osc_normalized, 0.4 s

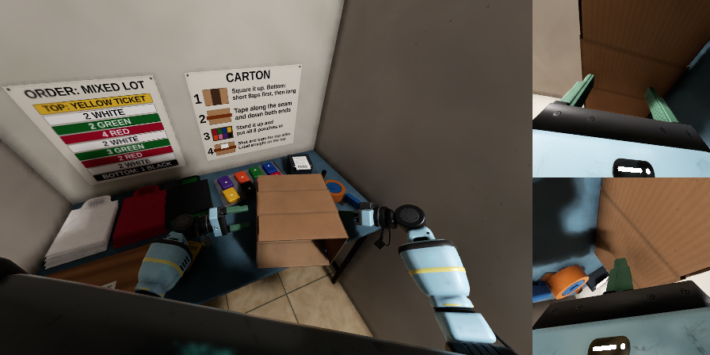R 533 -189 119, 37 79 -49, -62 61 50, 0. L 473 146 108, 36 -93 -1, -2 1 -100, 90. Base. Head 9 41. Camera 95 12 650, 74 11 -66, 15 -99 0

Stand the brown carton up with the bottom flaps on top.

[-0.027, 0.156, -0.001, 0.000, 0.000, 0.000, 0.97, 0.025, -0.117, 0.010, 0.007, 0.001, 0.006, -0.64, 0.000, 0.000, 0.000, 0.000, 0.000]
